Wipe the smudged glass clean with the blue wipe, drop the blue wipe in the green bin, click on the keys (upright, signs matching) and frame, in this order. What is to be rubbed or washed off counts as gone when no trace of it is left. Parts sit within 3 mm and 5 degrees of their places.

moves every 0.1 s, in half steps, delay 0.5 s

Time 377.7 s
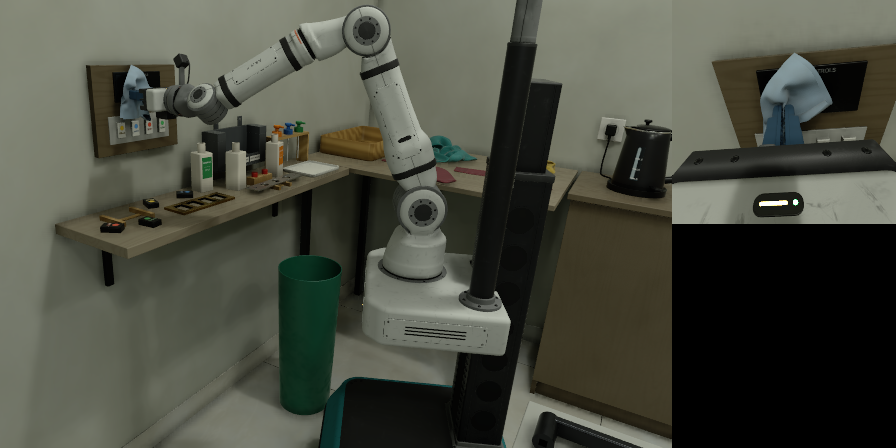C520 R384538565413500549549500587003e516496538

hold
hold
R500500500
R503500500
R516498500
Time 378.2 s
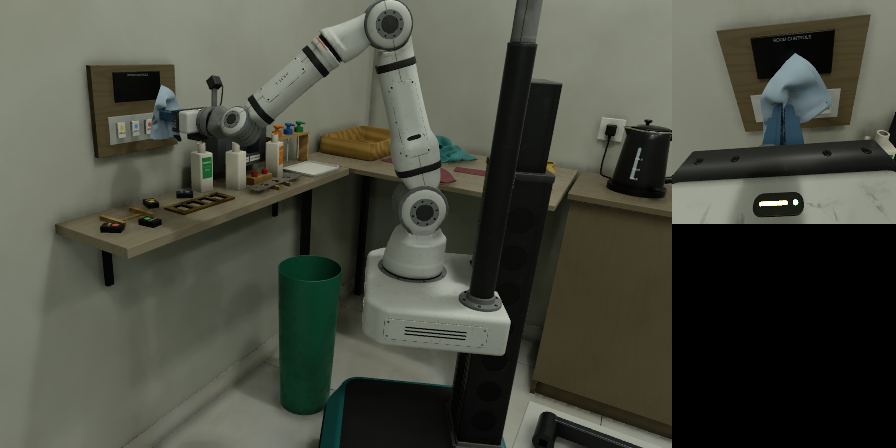C520 R401548560413500549549500587003e527493537

R536498499
R571498513497504497500
R601502530492510496500
R614508545480522501500
R610518554467534504500
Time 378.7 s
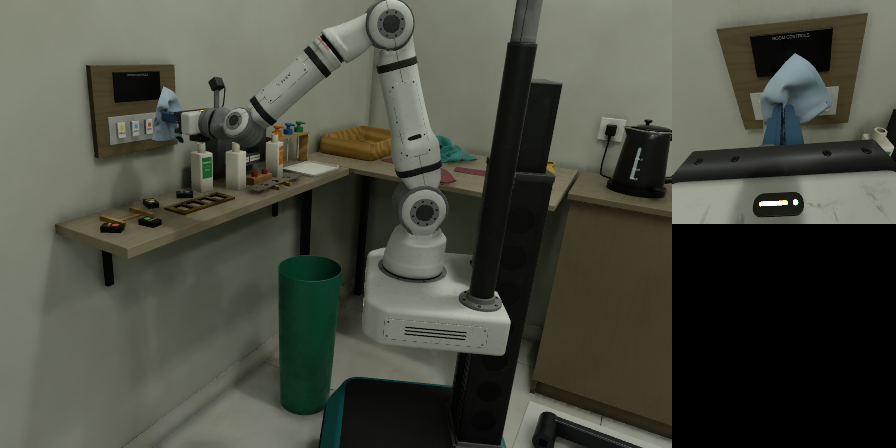C520 R403548560413500549549500587003e527492536

R603526560458542506500
R599532565458546506500
R599544571461548507500
R600552578465550506500
R598560582471552503500
